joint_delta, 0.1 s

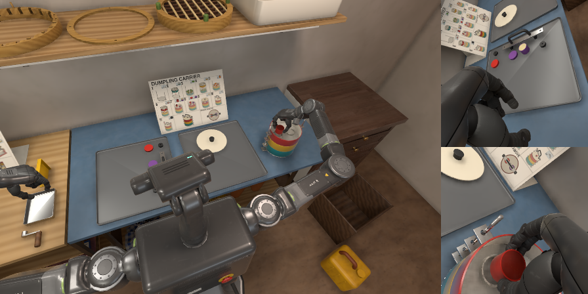R joints 104 85 -94 71 114 -68 -45, 450 -585 162, 1 0 -100, 90 44 1, 35, tips 15 20 124, 24 70 126, 7 70 125, -10 42 56, -22 41 51. L joints 100 85 -69 89 124 -98 -55, 368 445 272, 0 0 -100, -34 94 0, 18, tips 15 -23 124, 15 -70 125, 6 -44 74, -10 -40 66, -22 -40 59. Torso joints 260. Base. Camera -168 30 985, 57 -26 -78, -36 -93 5

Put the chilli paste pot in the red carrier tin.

R497499499498504501493486t501511498i499494499m500495499r500500501l501499501 L500500500500500500500499t500501501i500500500m500501499r500500500l500500499 B500500500
